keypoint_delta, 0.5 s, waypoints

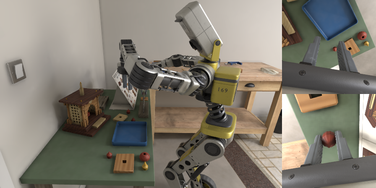R 25 603 1456, 0 100 0, -100 0 2, 26. L -71 327 879, 0 100 0, 66 0 -75, 34. Base. Camera 633, 0 39 92, 100 0 0

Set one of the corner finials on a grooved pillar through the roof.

R500314500474501500525501500 L500500500 B500500500
